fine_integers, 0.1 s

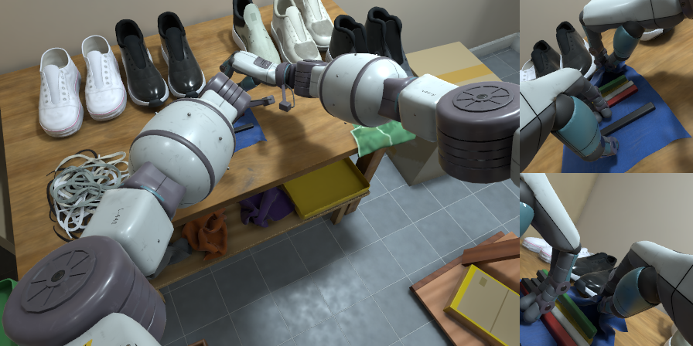R 1021 -24 816, 44 48 -76, 65 41 64, 0, tips 21 47 155, 30 62 155, 6 60 155. L 903 36 784, 1 0 -100, -100 4 -1, 37, tips 21 -29 153, 30 -86 155, 6 -87 155. Base. Camera 310 221 1495, 50 -25 -83, -43 -90 1
102087,-2447,81621,12673,24775,9944,0,2077,4738,15498,2990,6194,15454,627,5960,15459,90338,3558,78353,-21680,22637,-2,3658,2139,-2936,15336,2972,-8606,15494,626,-8661,15450,0,0,0

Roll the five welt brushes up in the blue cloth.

102074,-2436,81588,12676,24775,9949,0,2287,6880,14814,2915,5253,15077,643,5528,15264,90378,4490,78615,-21665,22717,63,2632,2138,-3379,15336,2972,-8071,15493,626,-8139,15451,0,0,0
